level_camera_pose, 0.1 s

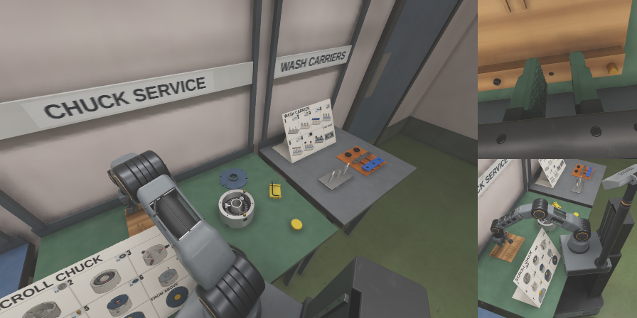R -432 683 487, 2 100 0, -85 2 -52, 26. Base. Head -59 41. Camera 765, 0 65 76, 100 0 0
R392671372502600500415502448026 B500500500 E500500

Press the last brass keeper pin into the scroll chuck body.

R380673370501600500415501448026
